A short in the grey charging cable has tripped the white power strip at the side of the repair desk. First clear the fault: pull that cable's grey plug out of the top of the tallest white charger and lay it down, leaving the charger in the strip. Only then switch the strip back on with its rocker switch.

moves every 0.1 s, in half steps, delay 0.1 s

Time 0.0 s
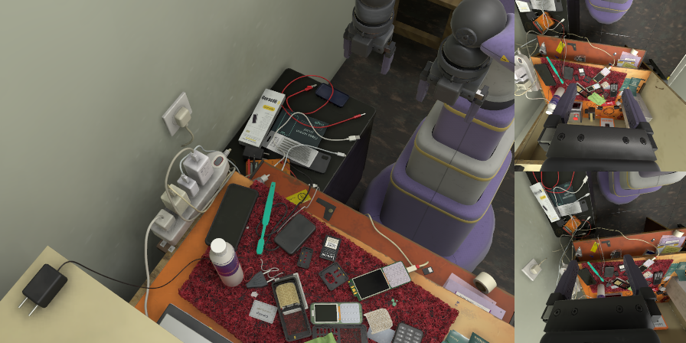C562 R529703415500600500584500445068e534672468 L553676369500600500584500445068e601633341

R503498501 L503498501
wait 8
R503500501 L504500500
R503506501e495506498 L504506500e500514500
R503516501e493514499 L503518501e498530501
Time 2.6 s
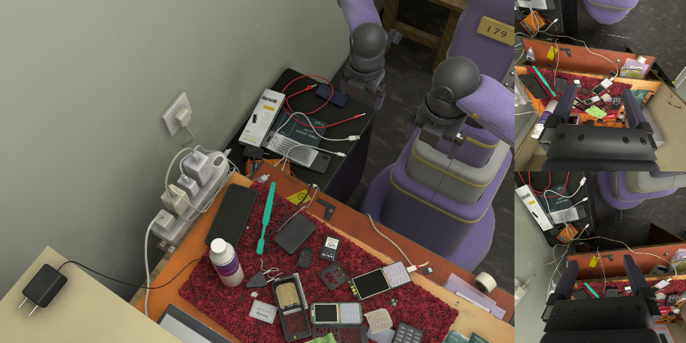C562 R529736415502600503584500445068e530698469 L553707369500600500584500445068e600672340

R503542501e497542495 L503540501e497548499
R504540503502500499500e497540495 L504538503e496546497
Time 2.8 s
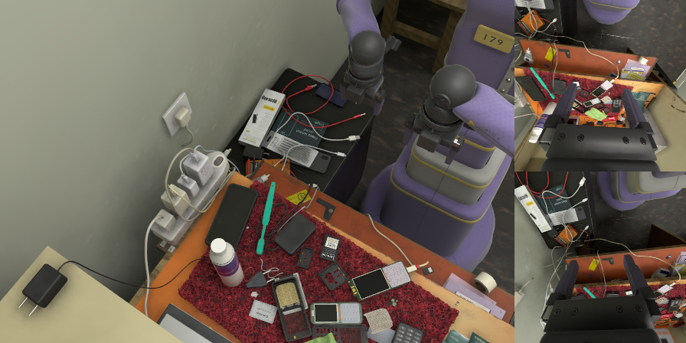C562 R529740415502600504584500445068e529700469 L553711369500600500584500445068e599675340

R504540503502500499500e498540496 L504538503e496546497
R504540503502500499500e497540495 L503538501e497548499
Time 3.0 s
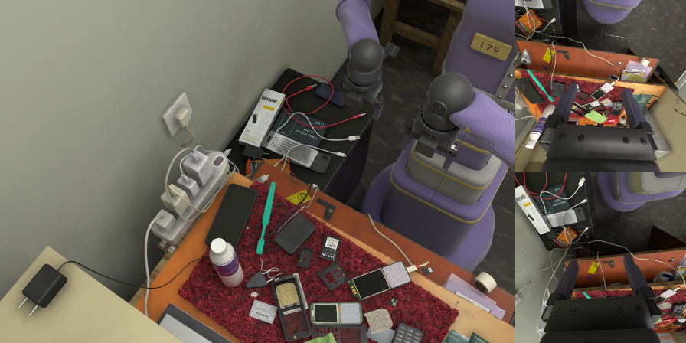C562 R530744415503600504584500445068e529705469 L553715369500600500584500445068e599680340

R504538503502500499500e496540495 L504534500e495548498
R503530501502500499500e493540495 L504526500e493544499
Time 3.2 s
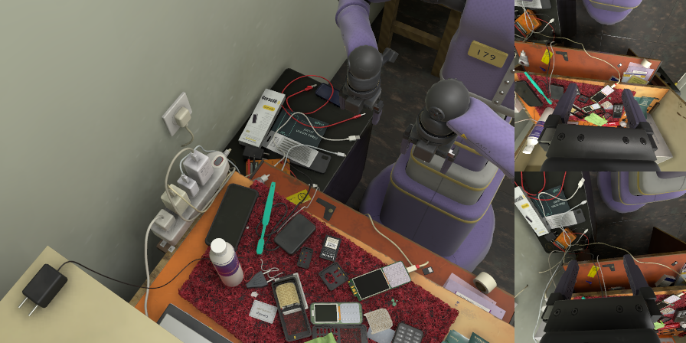C562 R530750415503600505584500445068e529711468 L553721369500600500584500445068e598688340

R503518501e495528494 L503516501e493530499
Re498512496 Le496514502
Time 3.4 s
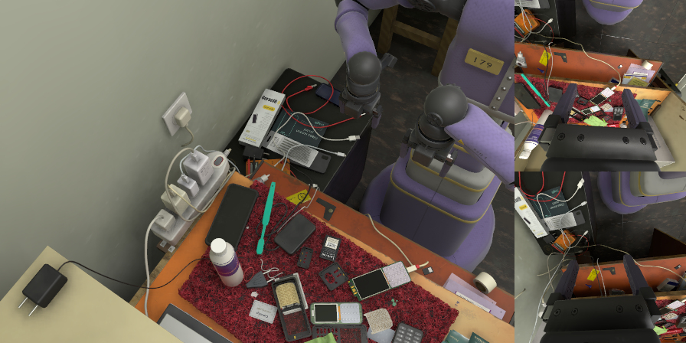C562 R530752415504600506584500445068e529713468 L553723369500600500584500445068e598690340

hold
hold
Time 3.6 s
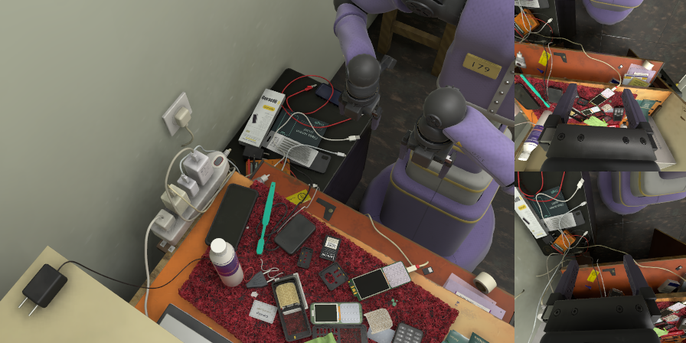C562 R530753415504600506584500445068e529715468 L553723369500600500584500445068e598692340

hold
hold
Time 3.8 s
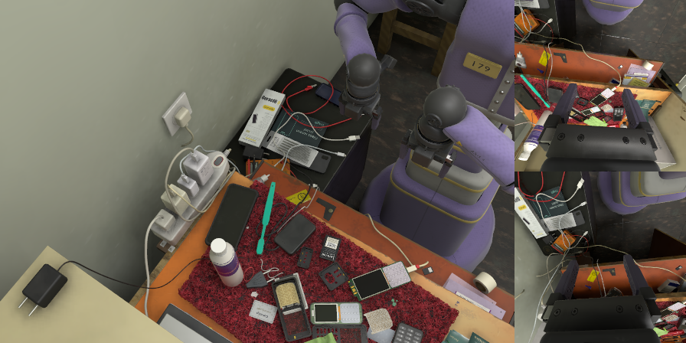C562 R530753416504600506584500445068e529715468 L553724369500600500584500445068e598692340

hold
hold
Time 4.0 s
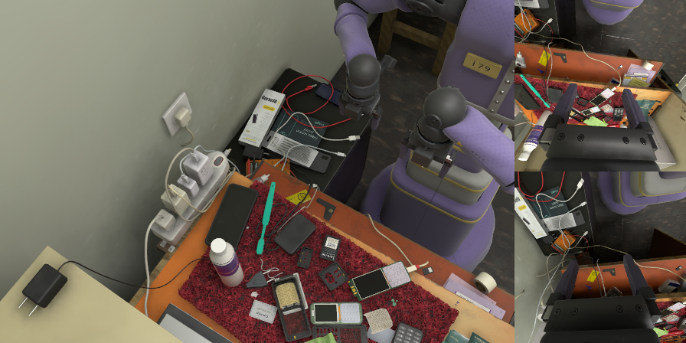C562 R530753415504600506584500445068e529715468 L553724369500600500584500445068e598692340

hold
hold
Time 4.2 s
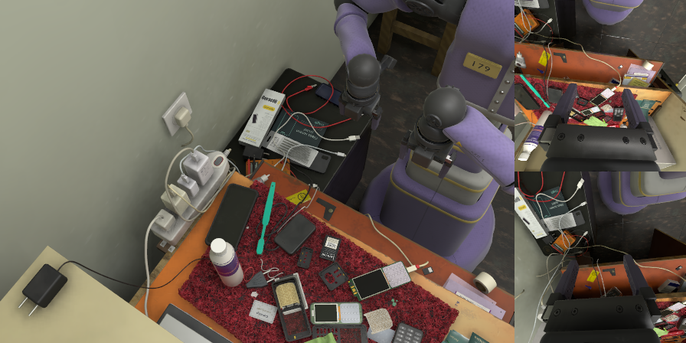C562 R530753415504600506584500445068e529715468 L553724369500600500584500445068e598692340

R471494494490500507460e478476509
R436486487480500514460e472458520
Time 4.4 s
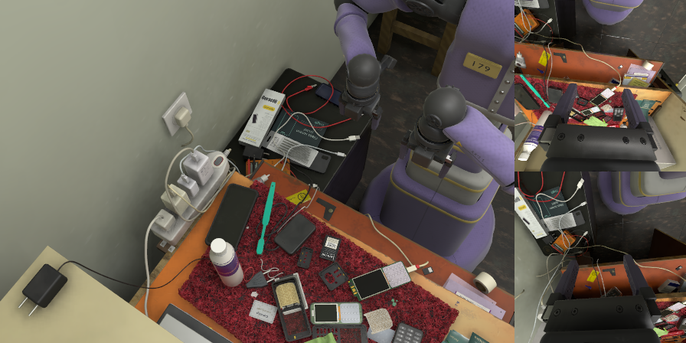C562 R529753415503600505584500445068e527713469 L553724369500600500584500445068e598692340

R410480480471500519460e487464524
R390476476464500522469e502478521
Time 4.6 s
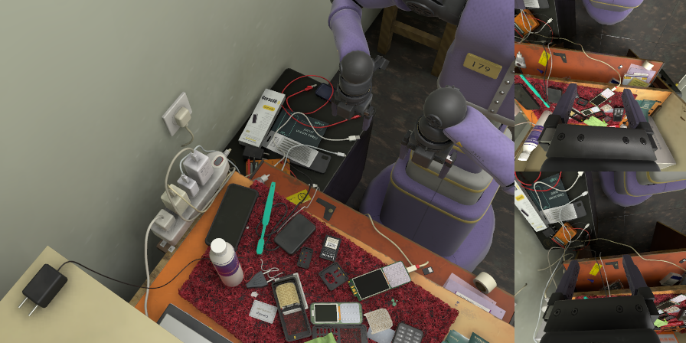C562 R520751413497600496584500445051e525708472 L553724369500600500584500445068e598692340

R380472474461500526500
R380470474460502528500
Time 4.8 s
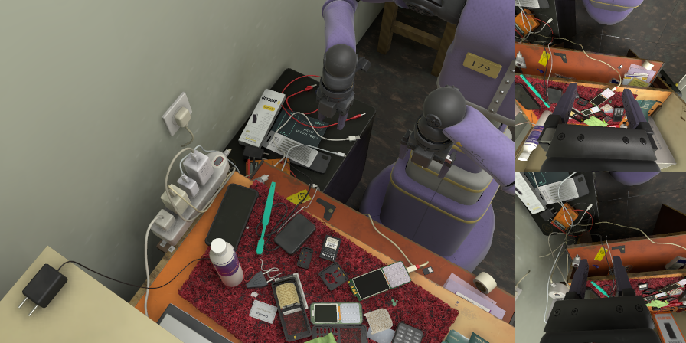C562 R511750411491599486584499445029e526707473 L553724369500600500584500445068e598692340

R381470476460502528500
R381470476462502527500
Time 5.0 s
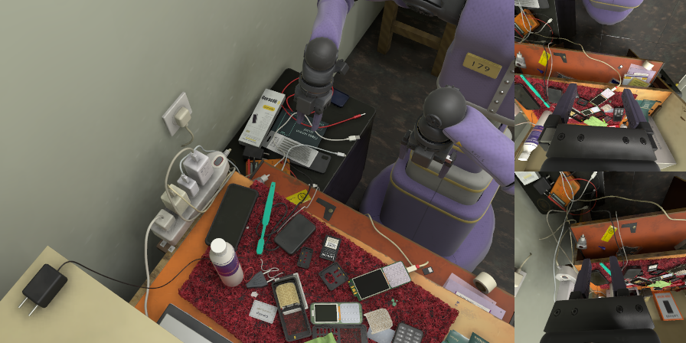C562 R497747408482594472583500445027e527707474 L553724369500600500584500445068e598692340

R381468476462502527500
R380466474460500528500
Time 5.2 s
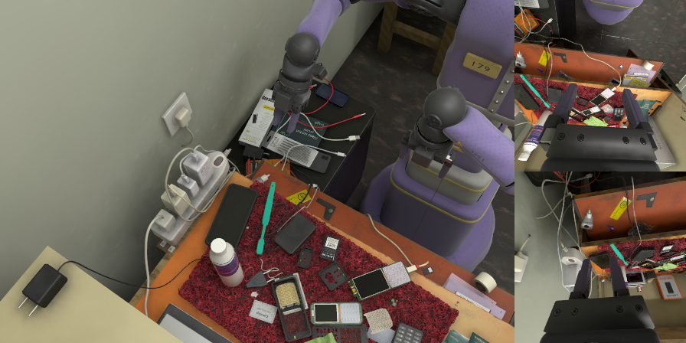C562 R481743405471585456583500445027e525708472 L553724369500600500584500445068e598692340

R381466476460500527500
R385468478461502526500
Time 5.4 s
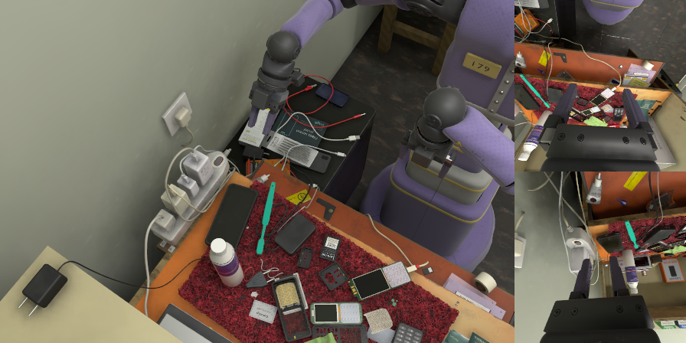C562 R471740403465577447583500445027e524709471 L553724369500600500584500445068e598692340

R404472482469502522500
R431476487477502518500
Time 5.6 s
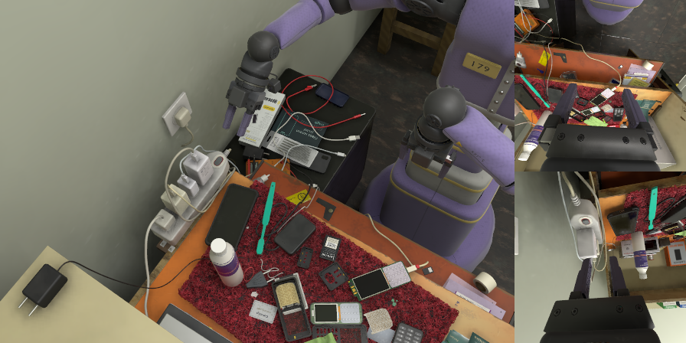C562 R458737400459565436583499445027e521709467 L553724369500600500584500445068e598692340

R462484494486502512500
R484492499
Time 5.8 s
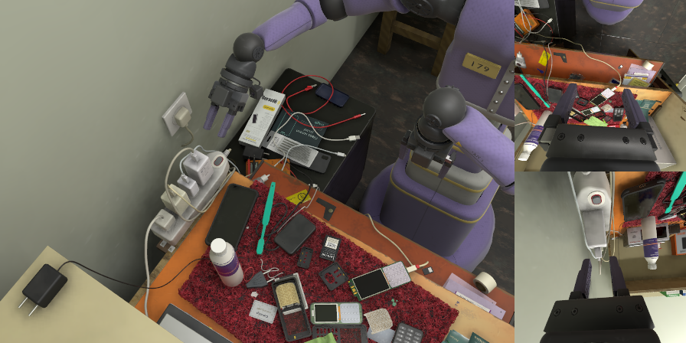C562 R449735399454557431583500445027e518709463 L553724369500600500584500445068e598692340

R497498499
R502498499498500501500
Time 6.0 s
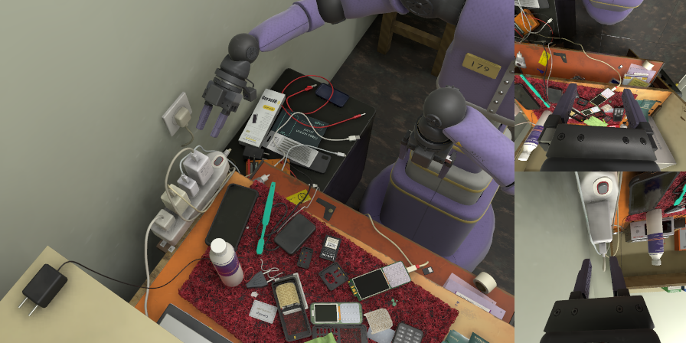C562 R447734399453554430583500444027e517709462 L553724369500600500584500445068e598692340

hold
hold
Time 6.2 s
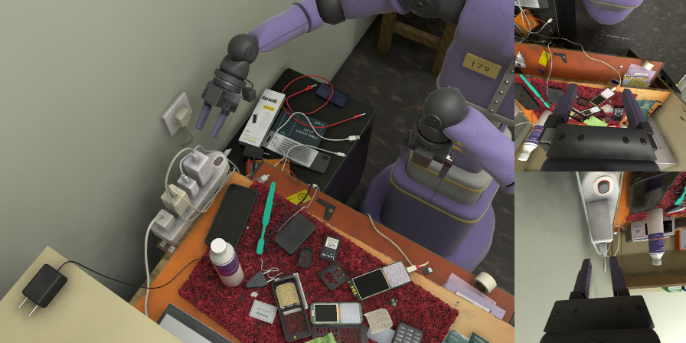C562 R447734398453553430583500444027e517710461 L553724369500600500584500445068e598692340

hold
hold
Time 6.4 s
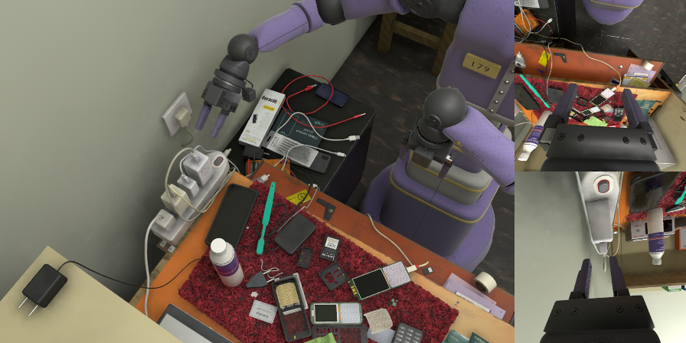C562 R447734398453553430583500444027e517710461 L553724369500600500584500445068e598692340

R507498501
R507496501
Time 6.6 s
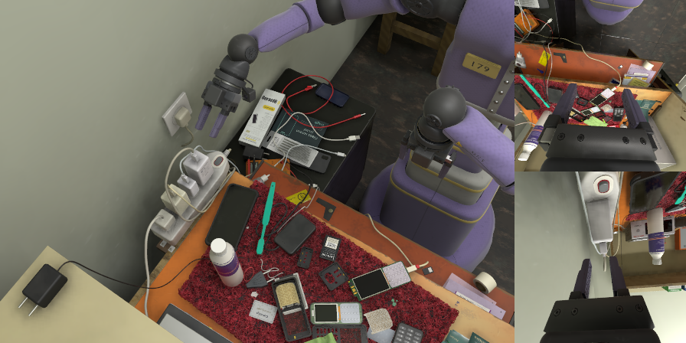C562 R447734398453553430583500444027e518710462 L553724369500600500584500445068e598692340

R507496501
hold
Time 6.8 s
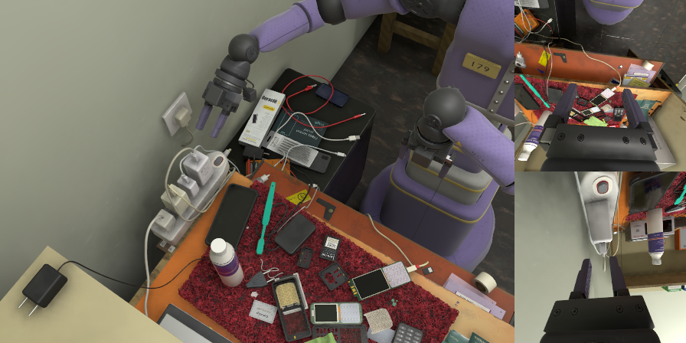C562 R447734398453553430583500444027e518710462 L553724369500600500584500445068e598692340

hold
hold
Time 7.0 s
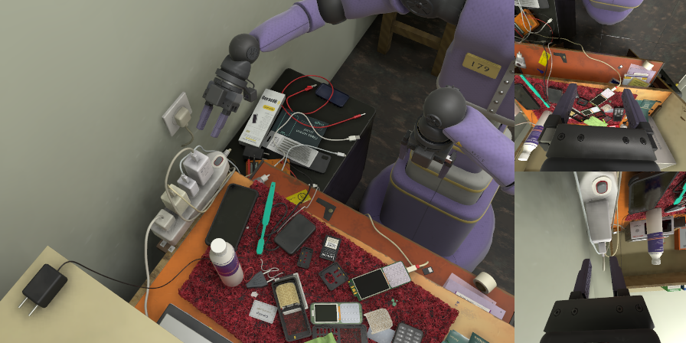C562 R447734398453553430583500444027e518710462 L553724369500600500584500445068e598692340

hold
hold
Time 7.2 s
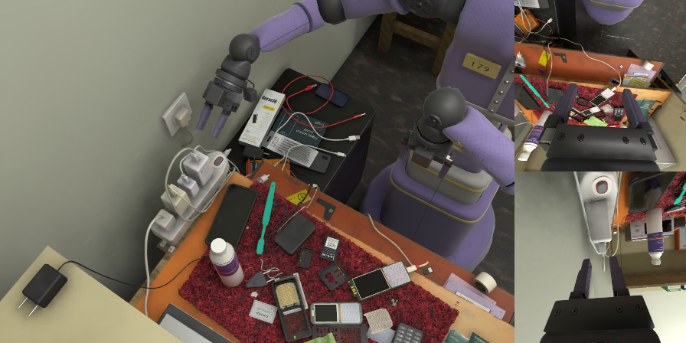C562 R447734398453553430583500444027e518710462 L553724369500600500584500445068e598692340

hold
hold
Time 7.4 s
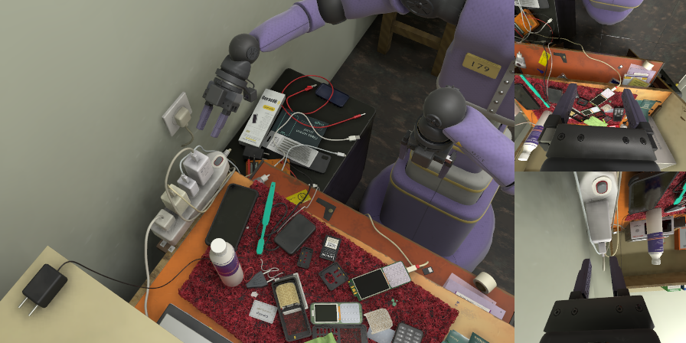C562 R447734398453553430583500444027e518710462 L553724369500600500584500445068e598692340

hold
hold
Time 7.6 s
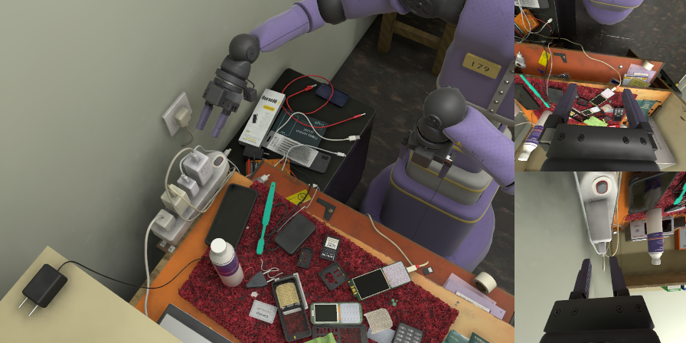C562 R447734398453553430583500444027e518710462 L553724369500600500584500445068e598692340

hold
hold
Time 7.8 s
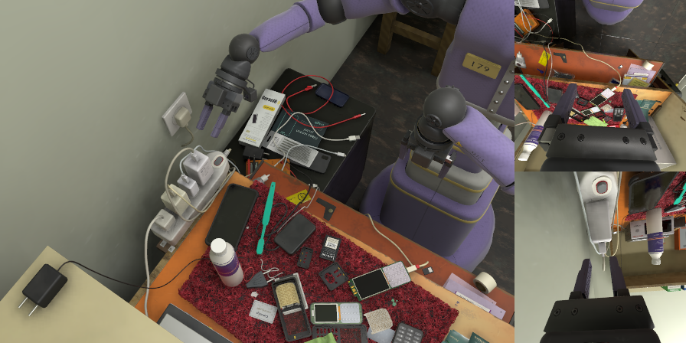C562 R447734398453553430583500444027e518710462 L553724369500600500584500445068e598692340

hold
hold
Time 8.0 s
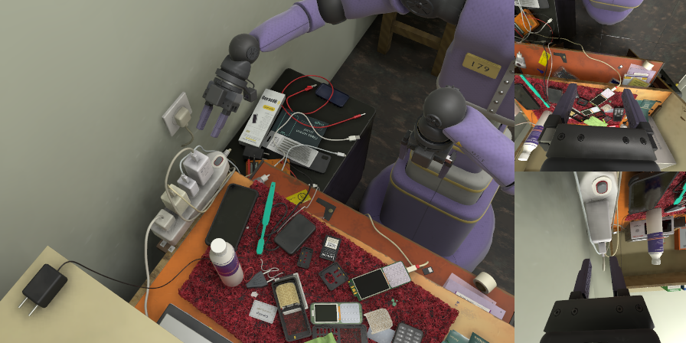C562 R447734398453553430583500444027e518710462 L553724369500600500584500445068e598692340

hold
hold
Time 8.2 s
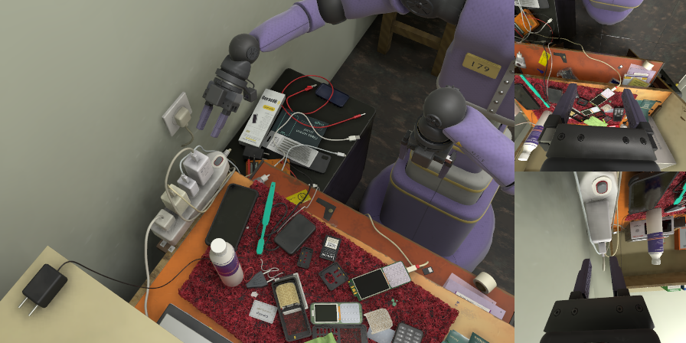C562 R447734398453553430583500444027e518710462 L553724369500600500584500445068e598692340

hold
hold
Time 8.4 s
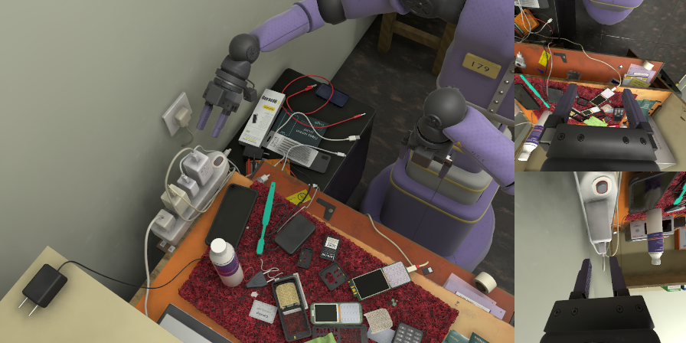C562 R447734398453553430583500444027e518710462 L553724369500600500584500445068e598692340

hold
hold
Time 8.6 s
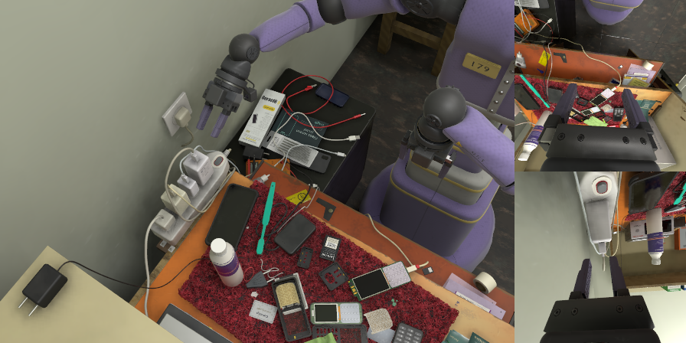C562 R447734398453553430583500444027e518710462 L553724369500600500584500445068e598692340

hold
hold
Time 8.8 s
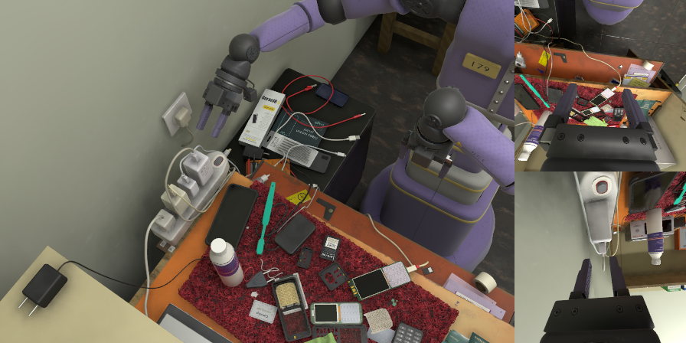C562 R447734398453553430583500444027e518710462 L553724369500600500584500445068e598692340

hold
hold
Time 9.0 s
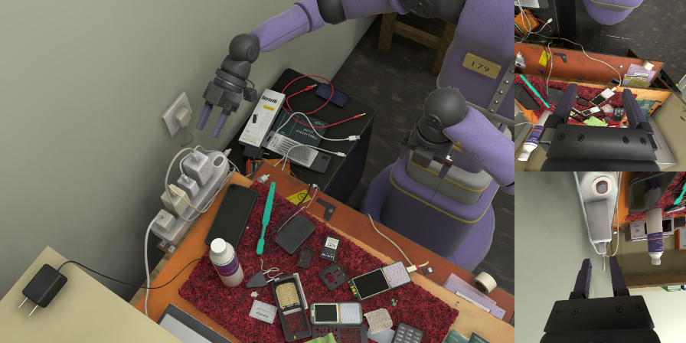C562 R447734398453553430583500444027e518710462 L553724369500600500584500445068e598692340

hold
hold
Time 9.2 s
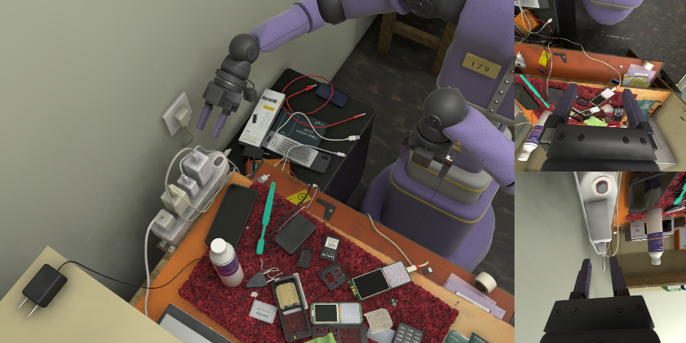C562 R447734398453553430583500444027e518710462 L553724369500600500584500445068e598692340

hold
hold
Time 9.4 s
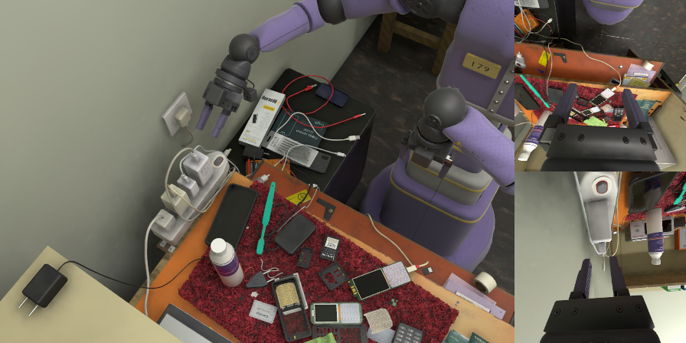C562 R447734398453553430583500444027e518710462 L553724369500600500584500445068e598692340

hold
hold
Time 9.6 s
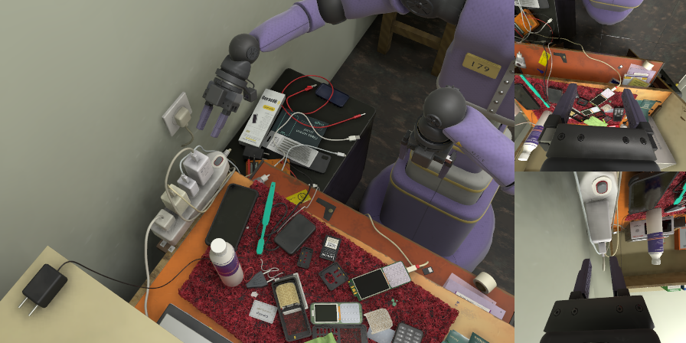C562 R447734398453553430583500444027e518710462 L553724369500600500584500445068e598692340

hold
hold
